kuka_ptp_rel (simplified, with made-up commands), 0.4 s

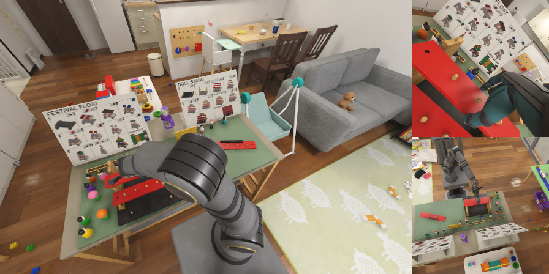R joints -55 19 -17 117 -49 24 84, 440 239 133, 0 0 -100, 100 -2 0, 34, tips 13 9 105, 13 73 106, 5 37 53. Torso joints 508. Base. Camera 11 126 729, 60 -28 -74, -42 -91 0

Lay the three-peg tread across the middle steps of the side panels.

PTP_REL {A1 -0.10, A2 0.24, A3 -0.12, A4 -0.09, A5 -0.11, A6 0.03, A7 0.38}
GRIP(18.3)
